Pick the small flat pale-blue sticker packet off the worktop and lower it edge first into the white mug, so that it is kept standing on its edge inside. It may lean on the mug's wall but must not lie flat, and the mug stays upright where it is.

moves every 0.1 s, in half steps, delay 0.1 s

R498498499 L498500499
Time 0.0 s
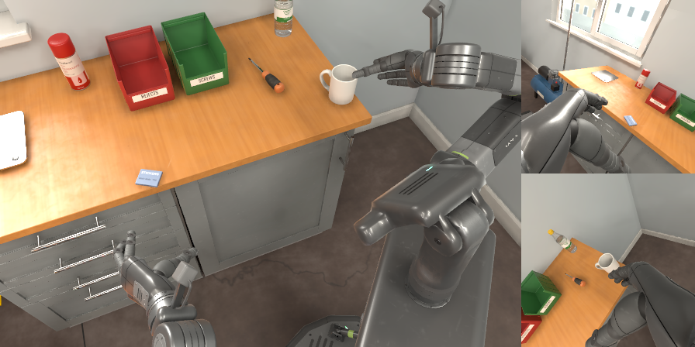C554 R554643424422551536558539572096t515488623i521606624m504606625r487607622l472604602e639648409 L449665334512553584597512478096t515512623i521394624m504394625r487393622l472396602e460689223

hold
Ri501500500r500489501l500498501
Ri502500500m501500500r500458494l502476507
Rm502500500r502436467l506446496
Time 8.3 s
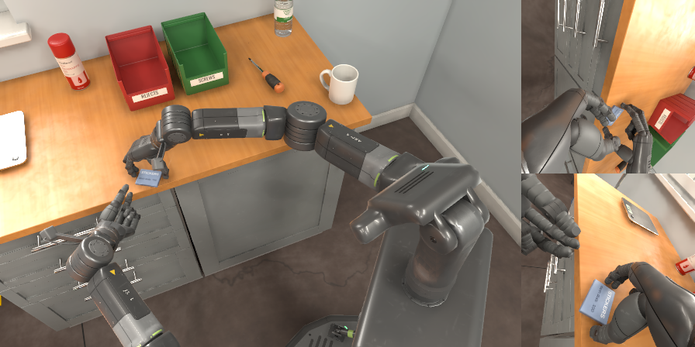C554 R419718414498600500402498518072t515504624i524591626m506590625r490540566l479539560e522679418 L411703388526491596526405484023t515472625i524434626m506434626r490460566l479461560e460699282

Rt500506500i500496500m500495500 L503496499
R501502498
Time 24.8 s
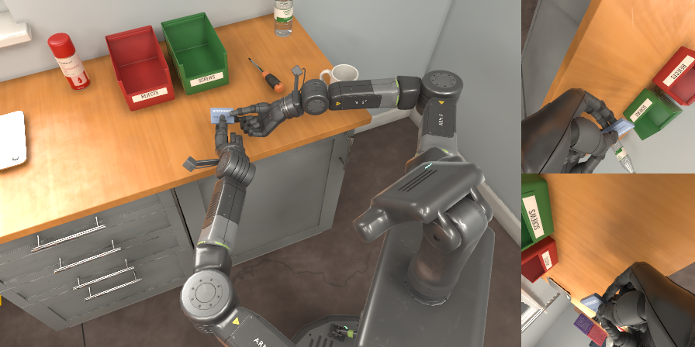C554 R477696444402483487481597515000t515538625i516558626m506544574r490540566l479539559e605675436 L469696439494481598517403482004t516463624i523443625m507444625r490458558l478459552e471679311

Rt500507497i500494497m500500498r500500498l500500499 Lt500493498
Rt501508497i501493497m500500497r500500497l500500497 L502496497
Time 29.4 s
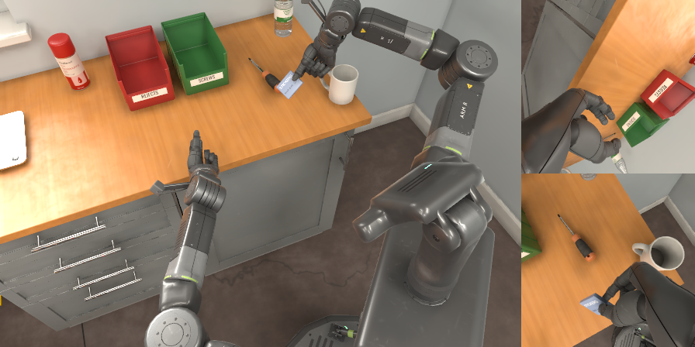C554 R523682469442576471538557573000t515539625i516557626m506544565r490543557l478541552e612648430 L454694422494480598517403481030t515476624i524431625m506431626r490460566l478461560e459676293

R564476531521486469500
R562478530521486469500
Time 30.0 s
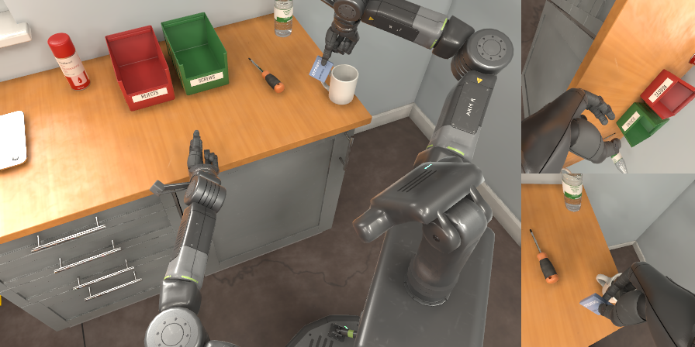C554 R543677479473595484540526588000t515539625i516557626m506544565r490543557l478541552e614638425 L454694422494480598517403481030t515476624i524431625m506431626r490460566l478461560e459676293

R555486523521486469500
R550488522520488470500
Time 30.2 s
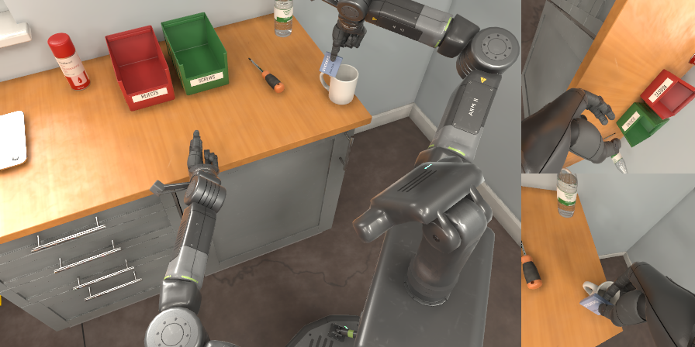C554 R549676482484598490538515591000t515539625i516557626m506544565r490543557l478541552e615636423 L454694422494480598517403481030t515476624i524431625m506431626r490460566l478461560e459676293

R541494518518488474500
R530500513513490480500
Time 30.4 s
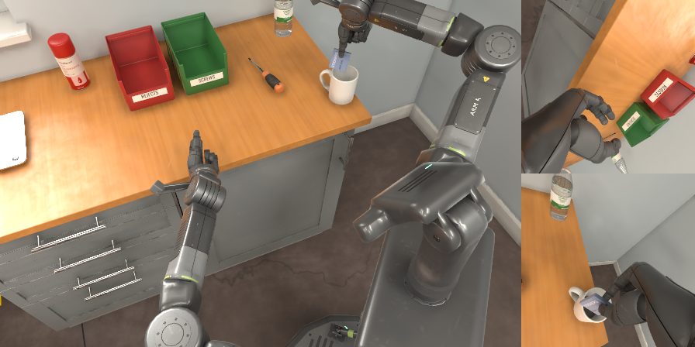C554 R554676485494600496535506593000t515539625i516557626m506544565r490543557l478541552e616634422 L454694421494480598517403481030t515476624i524431625m506431626r490460566l478461560e459676293

R519502508509494487500
R511502502
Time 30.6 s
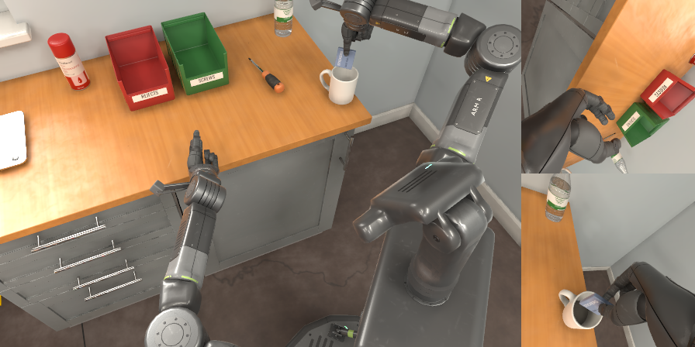C554 R556676486499600499533501594000t515539625i516557626m506544565r490543557l478541552e617633421 L454694421494480598517403481030t515476624i524431625m506431626r490460566l478461560e459676293

hold
hold
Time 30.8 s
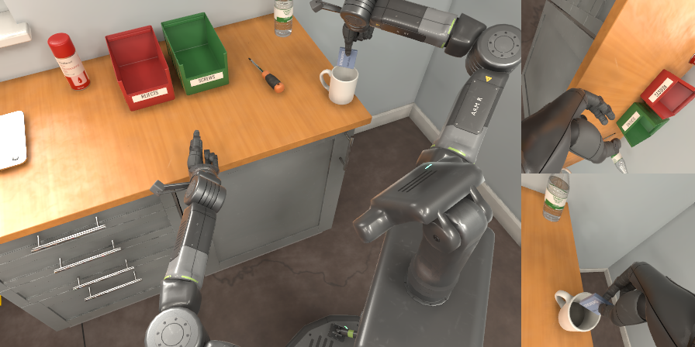C554 R557677486500600499533501595000t515539625i516557626m506544565r490543557l478541552e617633421 L454694422494480598517403481030t515476624i524431625m506431626r490460566l478461560e459676293

hold
hold
hold
R501498498
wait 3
R503510499
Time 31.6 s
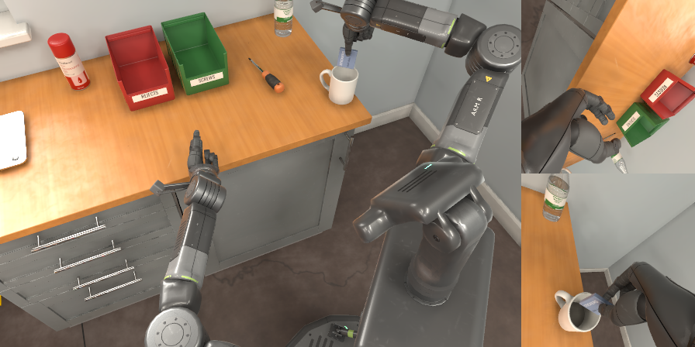C554 R557677487500600499533501595000t515539625i516557626m506544565r490543557l478541552e617633421 L454694422494480598517403481030t515476624i524431625m506431626r490460566l478461560e459676293

R504524501
R503544499
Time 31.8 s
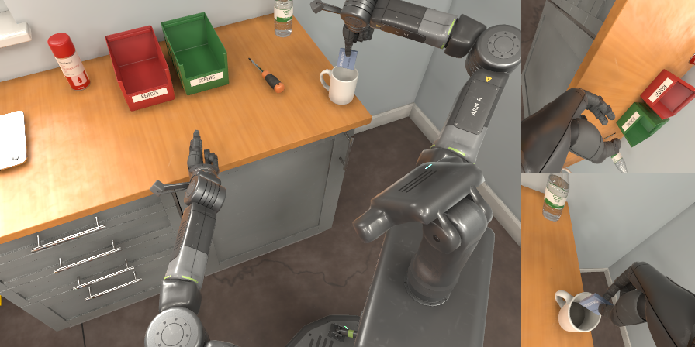C554 R557679487500600499533501595000t515539625i516557626m506544565r490543557l478541552e617634421 L454694421494480598517403481030t515476624i524431625m506431626r490460566l478461560e459676293

R501554498
R499560497
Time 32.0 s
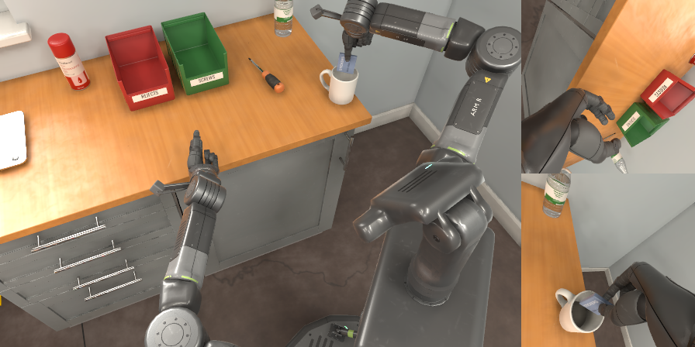C554 R557685487500600499533501595000t515539625i516557626m506544565r490543557l478541552e618636422 L454694422494480598517403481030t515476624i524431625m506431626r490460566l478461560e459676293

R501560498
R502554497
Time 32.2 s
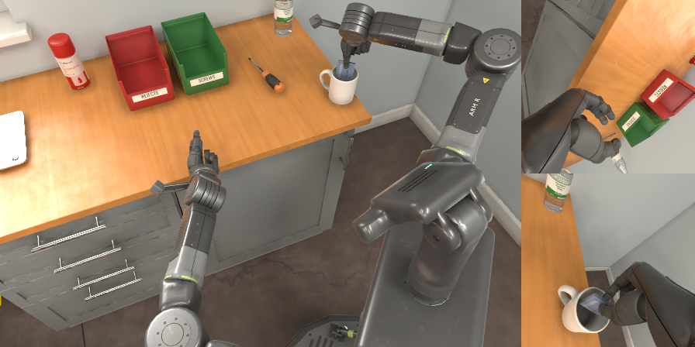C554 R557691487500600499533501595000t515539625i516557626m506544565r490543557l478541552e618638423 L454694422494480598517403481030t515476624i524431625m506431626r490460566l478461560e459676293

R502546497
R501538496
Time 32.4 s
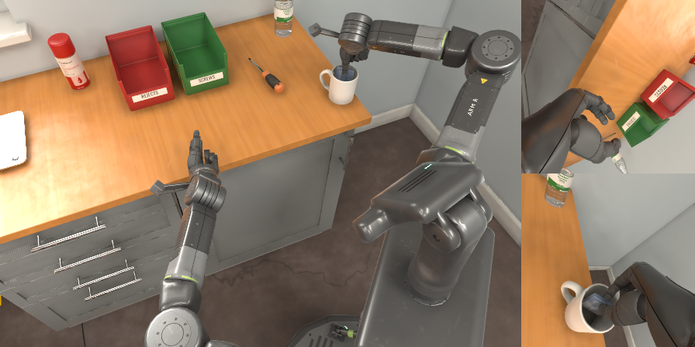C554 R558697487500600499533501594000t515539625i516557626m506544565r490543557l478541552e618639423 L454694422494480598517403481030t515476624i524431625m506431626r490460566l478461560e459676293

R499532497
R501522498
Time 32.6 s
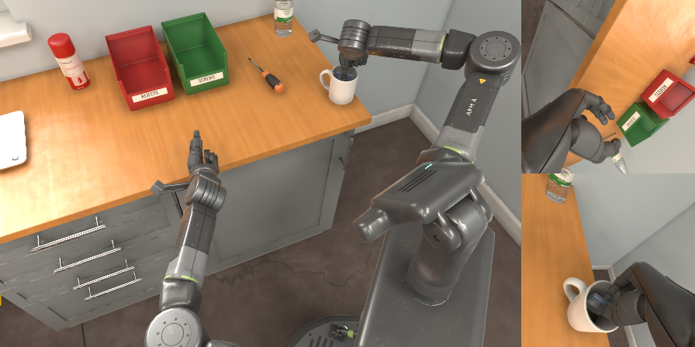C554 R557700487500600499533501595000t515539625i516557626m506544565r490543557l478541552e618640424 L454694422494480598517403481030t515476624i524431625m506431626r490460566l478461560e459676293

R501514498
hold
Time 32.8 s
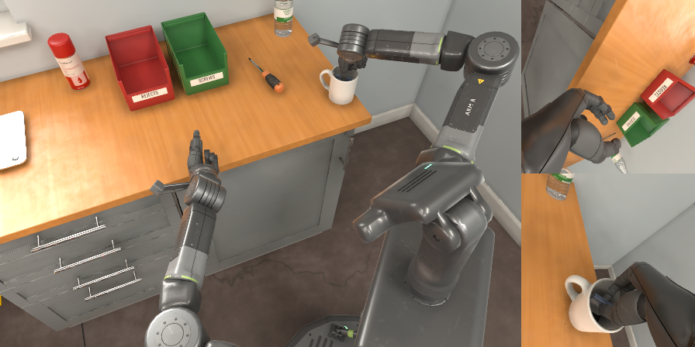C554 R557702487500600499533501595000t515539625i516557626m506544565r490543557l478541552e618640424 L454694422494480598517403481030t515476624i524431625m506431626r490460566l478461560e459676293

hold
hold
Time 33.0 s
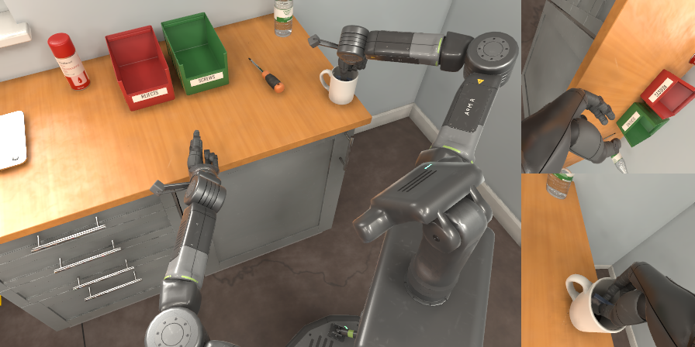C554 R557702487500600499533501595000t515539625i516557626m506544565r490543557l478541552e618640424 L454694422494480598517403481030t515476624i524431625m506431626r490460566l478461560e459676293

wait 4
R501496498
hold
hold
hold
Rt500504499i501496499
Rt499500500i500499500
